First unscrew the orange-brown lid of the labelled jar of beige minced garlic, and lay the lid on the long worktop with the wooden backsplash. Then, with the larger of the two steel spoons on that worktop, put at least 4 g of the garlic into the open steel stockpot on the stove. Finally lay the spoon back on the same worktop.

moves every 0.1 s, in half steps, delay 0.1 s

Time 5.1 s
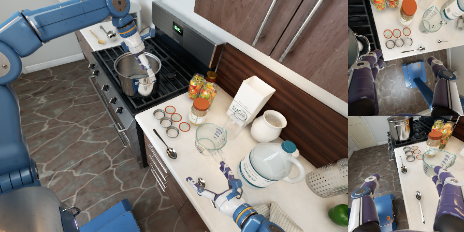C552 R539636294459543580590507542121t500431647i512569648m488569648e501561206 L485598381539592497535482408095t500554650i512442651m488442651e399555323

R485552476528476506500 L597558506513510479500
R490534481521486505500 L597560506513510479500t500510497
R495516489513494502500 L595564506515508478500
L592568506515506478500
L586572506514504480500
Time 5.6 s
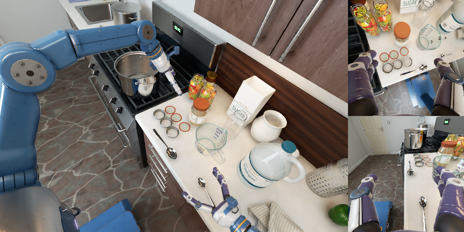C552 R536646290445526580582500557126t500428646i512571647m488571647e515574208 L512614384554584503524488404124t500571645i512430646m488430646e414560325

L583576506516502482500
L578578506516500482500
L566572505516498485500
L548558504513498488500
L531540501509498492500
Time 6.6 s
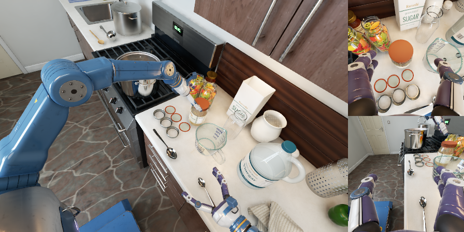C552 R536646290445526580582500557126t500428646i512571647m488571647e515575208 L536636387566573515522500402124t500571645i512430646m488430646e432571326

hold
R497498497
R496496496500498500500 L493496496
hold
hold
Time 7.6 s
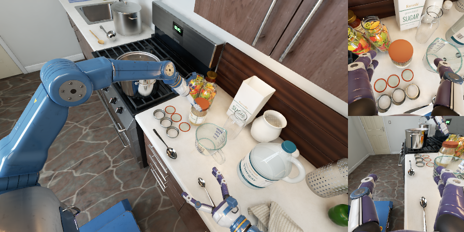C552 R536646290444526579582500558126t500428646i512571647m488571647e515575208 L536637386567573515522500402121t500569646i512431647m488431647e431571326

L507536507500498500500t500485503i500512503m500512503
L511550512t500503499i500498499m500498499
L515556513t500491501i500508501m500508501
L514560514t500506498i500496498m500496498
L514558512t500506498i500496498m500496498
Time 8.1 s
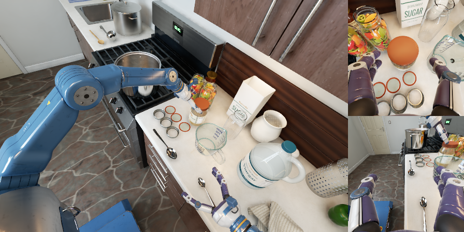C552 R536646290444526579582500558126t500428646i512571647m488571647e515575208 L539648390566574515522500403103t500559648i512439649m488439649e436577329

L513552507
L514544503
L513538499
L511538497500500500500
L507534496
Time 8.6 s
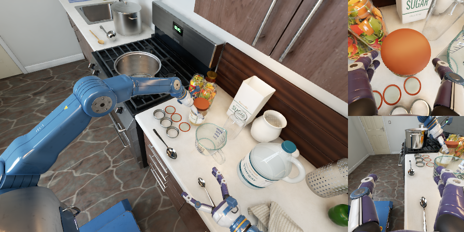C552 R536646290444526579582500558126t500428646i512571647m488571647e515575208 L544660392566574515522500403116t500567646i512434646m488434646e442588332

L503526494497500500500
L497518491
L492514489499500501500
hold
L486510488
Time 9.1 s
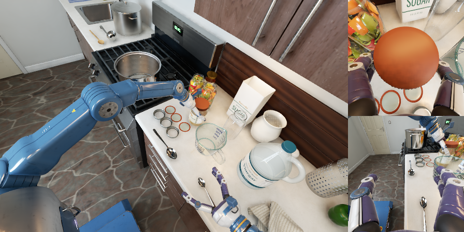C552 R536646290444526579582500558126t500428646i512571647m488571647e515575208 L548664393566574515523500403116t500567646i512434646m488434646e445594332

Lt500494500i500505500m500505500
hold
L485512487i500505500m500505500
Li500505500m500505500
Lt500499500i500505500m500505500
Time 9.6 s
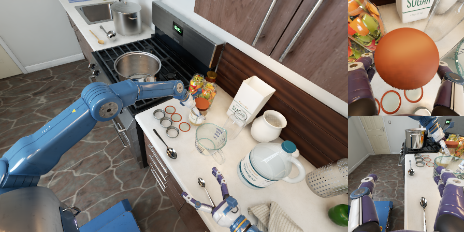C552 R536646290444526579582500558126t500428646i512571647m488571647e515575208 L548664393566573515523500403105t500561646i512439646m488439646e445594332

Lt500499500i500505500m500505500
Lt500497500i500505500m500505500
Lt500497500i500505500m500505500
Lt500496500i500506500m500506500
Lt500496500i500506500m500506500
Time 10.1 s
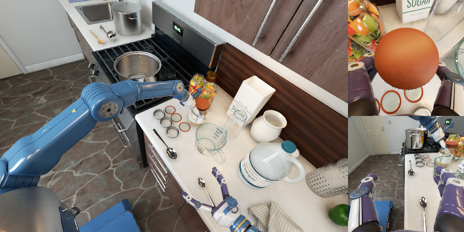C552 R536646290444526579582500558126t500428646i512571647m488571647e515575208 L548664393566573515523500403094t500558646i512447646m488446646e445594332

Lt500496500i500506500m500501500
Lt500496500i500506500
Lt500501500i500501500m500502500
Lt500484500i500513500m500515500
Lt500468497i500525498m500527498
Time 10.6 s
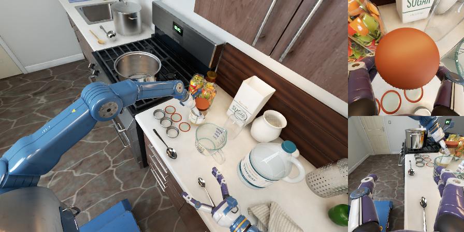C552 R536646290444526579582500558126t500428646i512571647m488571647e515575208 L548664393566573515523500403089t500555646i512450646m488448646e445594332

Lt500458492i500533495m500534496
L486510486t500459493m500534496
L485504487t500457491i500535494m500536495
L483494486
L483478486
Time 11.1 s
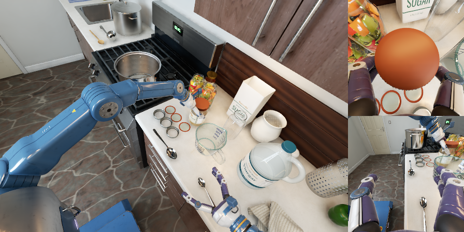C552 R536646291444526579582500558126t500428646i512571647m488571647e515575208 L548664393566574515523500403084t500552645i512452646m488450646e445594332

L483466486
L483470486
L482480484
L483494486
hold
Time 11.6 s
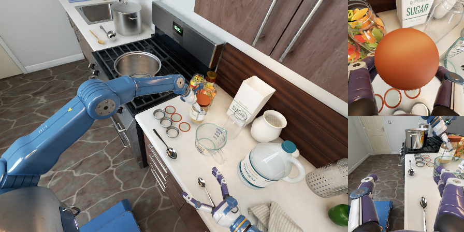C552 R536646290444526579582500558126t500428646i512571647m488571647e515575208 L548655393566573515523500403084t500552645i512452646m488450646e444590332

hold
hold
hold
hold
L482506484
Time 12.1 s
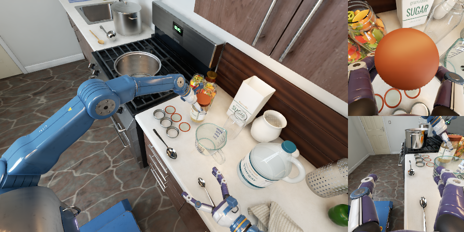C552 R536646291444526579582500558126t500428646i512571647m488571647e515575208 L548655393566573515523500403084t500552645i512452646m488450646e444590331

hold
hold
hold
L478502480499504501500
L472494474500508500500
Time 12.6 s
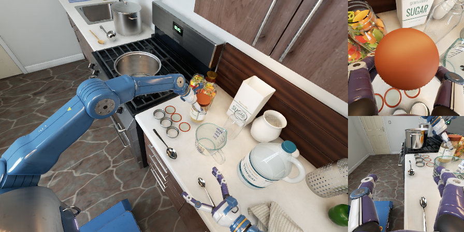C552 R536646291444526579582500558126t500428646i512571647m488571647e515575208 L547655393566573515522500403084t500552645i512452646m488449646e444590331

L460484461499514499500
L446486447499520499500
L432482432500526500500
L422478425500532500500
L418472421500536500500
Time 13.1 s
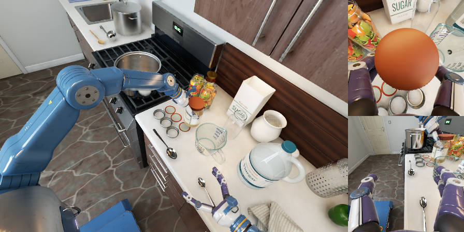C552 R536646291444526579582500558126t500428646i512571647m488571647e515575208 L536652382568573505507500400084t500552645i512452646m488449646e436578330

L417472419500538500500
L419472419499538499500
L427476418496536499500
R497498497 L436480414494536497500
R496500499 L451482411493536493500
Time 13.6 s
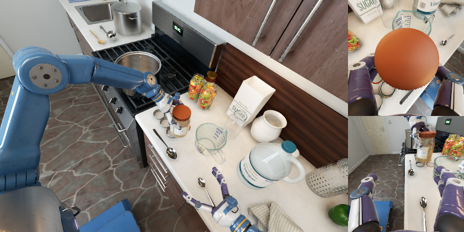C552 R536646291444526579582500558126t500428646i512571647m488571647e515575208 L518647361567572482475500403084t500552645i512452646m488449646e418564328

R490504507 L466486410490534490500
R481510518 L480492408488534487500
R474518531 L490496406485532487500
R468524539501502499500 L495498411483530486500
R465526545 L494498419485528487500
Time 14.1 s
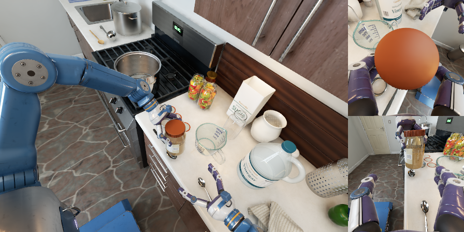C552 R532649296444526579582500558126t500428646i512571647m488571647e514575213 L512646338565563457448495415084t500552645i512452646m488449646e414560325

R462526545500502500500 L496496435488522487500
R462526545 L497494453492516491500
R462524545t500505500i500495500m500495500 L495496469494510494500
R462522547 L496496484
R462518547t500504500i500496500m500496500
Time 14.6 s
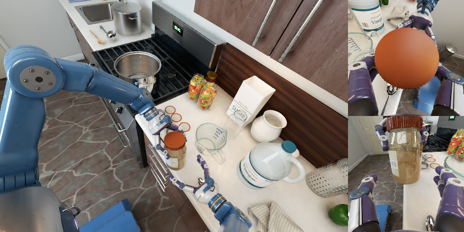C552 R524656308445526579582500557120t500431646i512568647m488568647e509578227 L512646325562554443436493424084t500552645i512452646m488449646e419561322

R458516549t500503500i500497500m500497500 L496494499499500499500
R458514549t500508502i500493502m500493502
R461512543t500501500i500499500m500499500
R465510536t500510502i500491502m500491502 L494494497
R473506529t500497499i500502499m500502499
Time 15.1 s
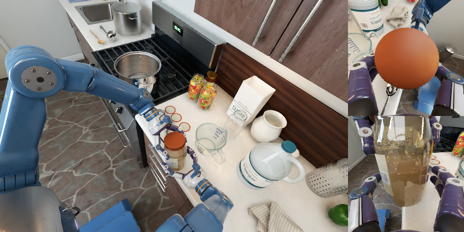C552 R515661321445526579582500557108t500437647i512562648m488562648e501582240 L512646325562553443435493424084t500552645i512452646m488449646e419561322

R476506524t500508501i500494501m500494501
R478504521t500495498i500505498m500505498
R478504518
R481500512
R487500507
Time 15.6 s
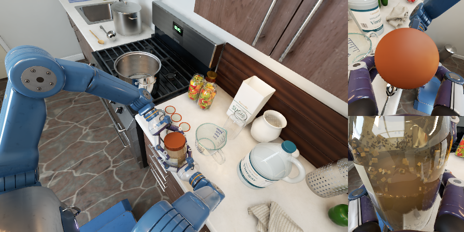C552 R511663328445526579582500557109t500437646i512563647m488563647e497585246 L512646325562553443435493424084t500552645i512452646m488449646e419561322

hold
hold
Rt500499500
Rt500502500i500494500m500494500
Rt500502500
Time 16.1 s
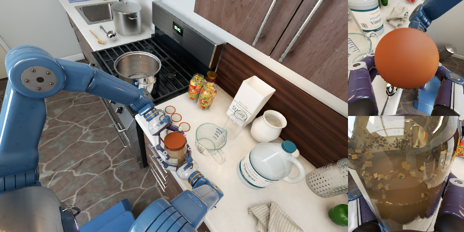C552 R510663328445526580582500557112t500435645i512564646m488564646e496585247 L512646325562553443435493424084t500552645i512452646m488449646e419561322

Rt500501500i500494500m500494500
Ri500494500m500494500
Ri500494500m500494500
Ri500494500m500494500
Ri500494500m500494500
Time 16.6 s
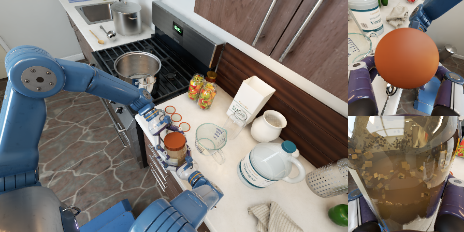C552 R510663328445526580582500557101t500436645i512554646m488554646e496585247 L512646325562553443435493424084t500552645i512452646m488449646e419561322

Ri500494500m500494500
Ri500494500m500494500
Ri500494500m500494500
Ri500494500m500494500
Ri500494500m500494500
